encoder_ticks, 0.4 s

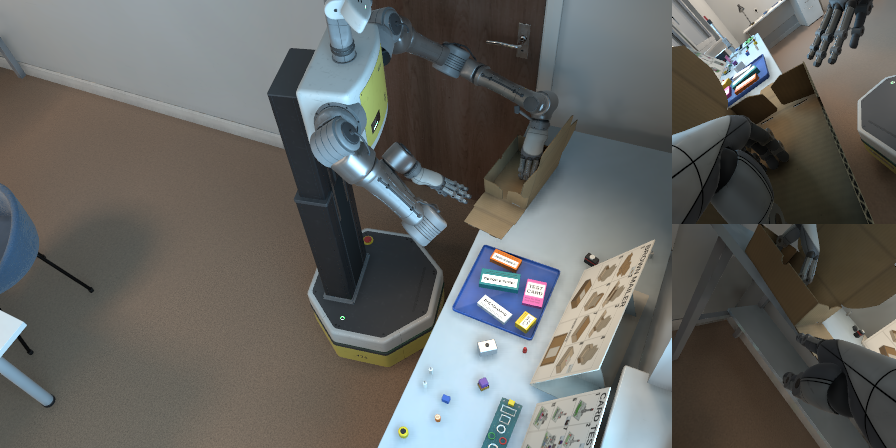R joints 38 6 -119 105 -1 -106 120, 257 70 777, 4 -13 -99, 99 12 2, 60, tips 26 88 116, 37 158 100, 6 170 105, -25 160 101. L joints 23 37 -31 85 78 -74 -73, 545 246 798, 0 0 -100, 9 100 0, 75, tips 11 -5 134, 25 -97 135, 7 -96 135, -11 -97 131. Torso joints 863. Base. Camera 620 -1324 2587, -29 54 -79, 94 29 -15
2483,2111,689,3244,2031,845,3409,60,26,88,116,37,158,100,6,170,105,-25,160,101,2310,2467,1690,3020,2941,1203,1219,75,11,-5,134,25,-97,135,7,-96,135,-11,-97,131,863,0,0,2048

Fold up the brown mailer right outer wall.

2413,2057,694,3038,2004,892,3433,60,26,88,116,38,158,100,6,170,105,-25,160,101,2311,2459,1685,2996,2939,1208,1204,73,11,-7,134,25,-95,136,7,-95,135,-11,-97,131,861,0,0,2048
